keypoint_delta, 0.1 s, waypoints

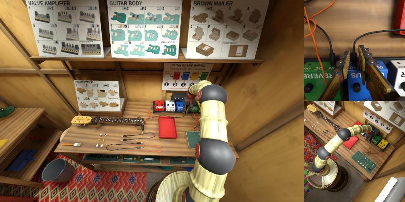R 339 821 665, 0 100 0, -100 0 1, 20. Base. Camera 900, 0 71 70, 100 0 0

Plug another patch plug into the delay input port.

R498476498500499501500499501 B501500500
